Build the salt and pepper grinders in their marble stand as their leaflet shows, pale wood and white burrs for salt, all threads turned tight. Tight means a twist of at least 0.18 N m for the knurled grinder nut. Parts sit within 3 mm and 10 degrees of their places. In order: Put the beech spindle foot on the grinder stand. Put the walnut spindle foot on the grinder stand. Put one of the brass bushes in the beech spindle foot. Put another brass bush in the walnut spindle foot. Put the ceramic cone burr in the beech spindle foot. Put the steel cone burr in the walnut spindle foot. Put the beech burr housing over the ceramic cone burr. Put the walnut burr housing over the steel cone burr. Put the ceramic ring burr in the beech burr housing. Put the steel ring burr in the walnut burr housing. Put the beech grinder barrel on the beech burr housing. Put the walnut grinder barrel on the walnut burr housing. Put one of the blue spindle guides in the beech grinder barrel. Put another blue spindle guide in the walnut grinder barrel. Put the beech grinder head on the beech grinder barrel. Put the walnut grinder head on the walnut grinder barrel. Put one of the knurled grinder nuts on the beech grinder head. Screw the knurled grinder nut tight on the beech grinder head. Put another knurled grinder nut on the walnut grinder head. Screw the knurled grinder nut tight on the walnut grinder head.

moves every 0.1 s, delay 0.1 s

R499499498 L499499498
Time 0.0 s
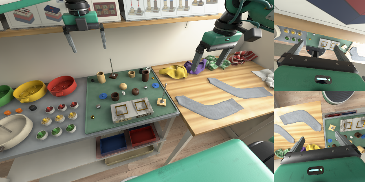C546 R569564347500600501405500468110e645532298 L451555366501600500595499532110e396513291 E482545

E497491
E491469
E485446
E483438
E487451
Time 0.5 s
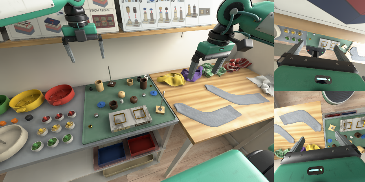C540 R565566347500600501406500466110e643534301 L447557363500600500594499534110e394515287 E481540

hold
hold
hold
hold
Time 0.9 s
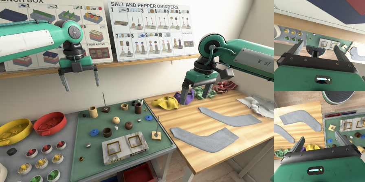C531 R560570349500600500408500461110e640538306 L441560359500600500592499539110e392519281 E478530

hold
hold
R500499499500500500460 L494499488
R500499499500500500460 L487499476
R499498498500500500460 L479499462
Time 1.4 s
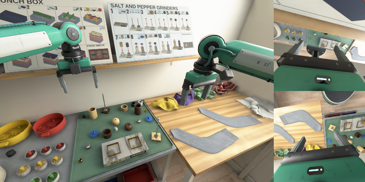C531 R560570349500600500408500461093e639538306 L440561356500600500592500539110e390519279 E478530

R498498497501500500460 L474499452e463498466
R499498498501500500472 L471499447e461499461
L471499447e463501459
L472499447e465504458
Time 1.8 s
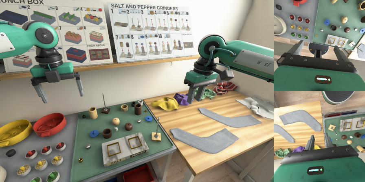C531 R560569349500600501408500461036e640538306 L430561338500600501592499539110e376518266 E478530

L472499447e467506457
L471499447e469508455
L471499446e471510453
L471500446e474512452
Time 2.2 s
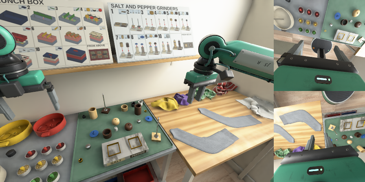C531 R560569349500600501408500461036e640538306 L418561316500600501592499539110e362520247 E478530

L471499447e476514450
L471499447e478517449
L472499447e481519449
L471499446e484521447
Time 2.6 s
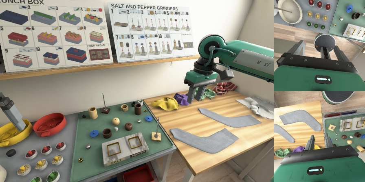C531 R560569349500600501408500461036e640538306 L406561292500600501592499539110e350528221 E478530

L471499447
L472499447
L472499448
R500500499 L474499451
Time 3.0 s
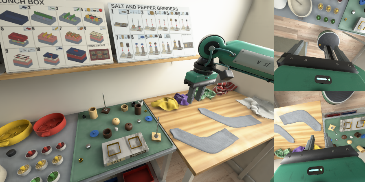C531 R560569349500600501408500461036e640538306 L396561273500600501592499539110e346536204 E478530

L477498457
L483499468499500500500
L489499479e502510479
L495499490e502501489
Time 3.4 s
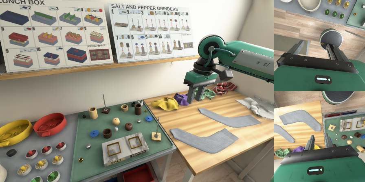C531 R560569349500600501408500461036e640538307 L387561257501600501592499539110e346548185 E478530

hold
hold
L500499499
hold
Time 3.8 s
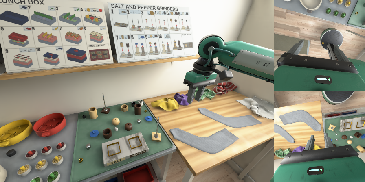C531 R560570349500600501408500461036e640538306 L387561257500600501592499539110e346548184 E478530

hold
R501498498 L500499498
R501498498 L500498497
hold
hold
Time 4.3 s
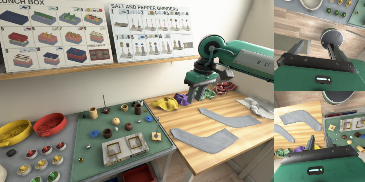C531 R560569349500600501408500461036e640538306 L386560256500600501592499539110e346548184 E478530

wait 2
R500499499500501500500
R499499499500504500500
R498499500501506500500
R496499501502509500500
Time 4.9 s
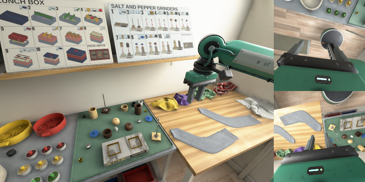C531 R559569349500600501406500466036e640537307 L386560256500600501592499539110e346548184 E478530

R495498502502511500500
R495498503502514500500
R494497503502516500500
R492497503503519501500
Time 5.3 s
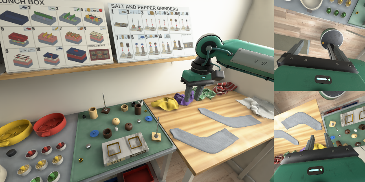C531 R557569351500600504402501482036e639536307 L386561256500600501592499539110e346548184 E478530

R491497504504521501500
R490498504504523502500
R489498505504524503500
R488497505504526503500
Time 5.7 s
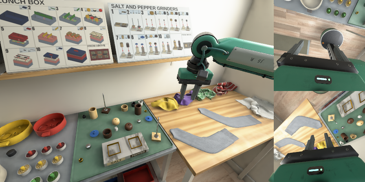C531 R553568353500600509401499513036e636532309 L386561256500600501592499539110e346548184 E478530

R487497505504527503500
R486497505504529504500
R485497506505530505500
R485497506505532506500
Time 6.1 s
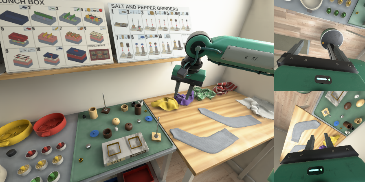C531 R548567355500599514414492550036e633528311 L386561256500600501592499539110e347548184 E478530

R484497505505532507500e489492508
R483498505504532507500e489493509
R482498505504533508500
R481498505504533509500
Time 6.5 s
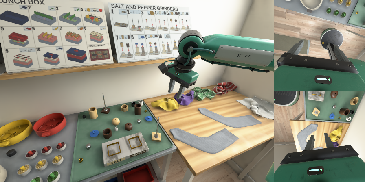C531 R540566358498598521446482582036e629524314 L386560256500600501592499539110e346548184 E478530

R481497504504532510500
R481498503504532511500
R481498503504532511500
R481498503503530511500
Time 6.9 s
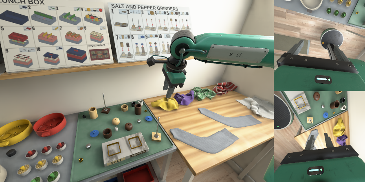C531 R531566360495596528498472596036e623518317 L386560256500600501592499539110e347548184 E478530

R481498503502529512500e488495509
R481499502502528512500
R482500501501527512500
R482500500501526512500
